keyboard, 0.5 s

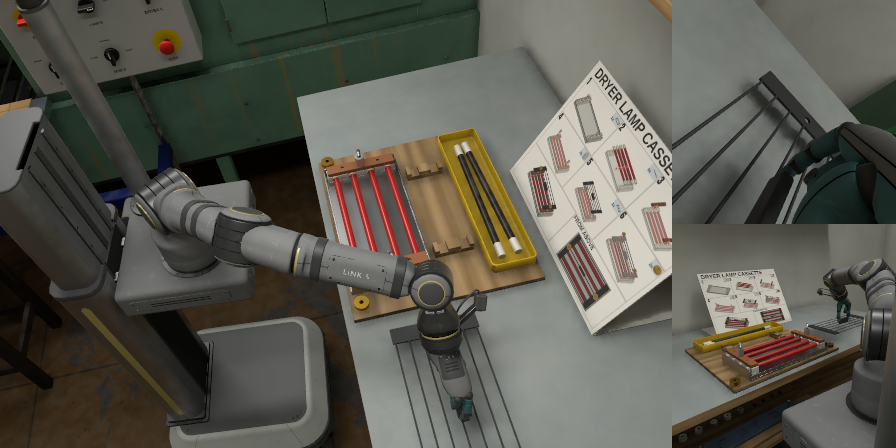R 72 953 378, 0 100 0, 16 0 -99, 38, tips 13 5 105, 13 72 105, 5 38 52. Base. Camera 1009, -11 78 62, 99 13 0

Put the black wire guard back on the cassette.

> a8 r64 w26 x15
